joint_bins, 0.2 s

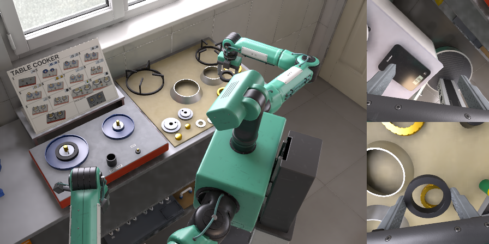R joints 106 116 -111 100 -98 85 -99, 273 -728 100, 0 -1 -100, -100 9 0, 76. L joints 101 70 -78 130 -72 105 -117, 406 309 322, 0 0 -100, 0 -100 0, 110. Torso joints 617. Base. Camera -18 764 1428, 22 -63 -75, -93 -36 3

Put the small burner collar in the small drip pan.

127 118 127 145 129 129 154 153 128 128 128 128 128 128 128 255 128 128 128 128
